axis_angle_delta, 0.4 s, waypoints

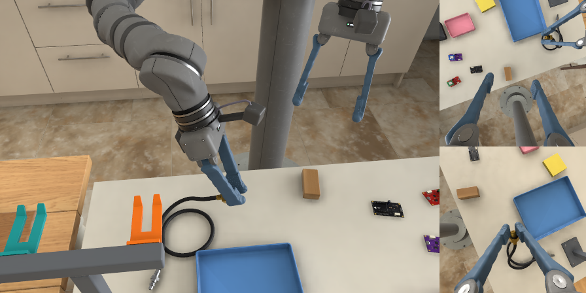R 662 -61 117, 14 40 -90, 99 0 15, 11. L 522 81 226, 29 -8 -95, -23 -97 1, 90. Camera 1029 -25 622, -68 -12 -72, -17 99 0

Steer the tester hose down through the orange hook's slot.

right position: 3.8 -4.1 9.1; rotation: 0.89 -0.21 -0.41 29.2; gripper: 0.0
left position: 7.9 -9.9 1.2; rotation: -0.28 -0.96 -0.07 28.4
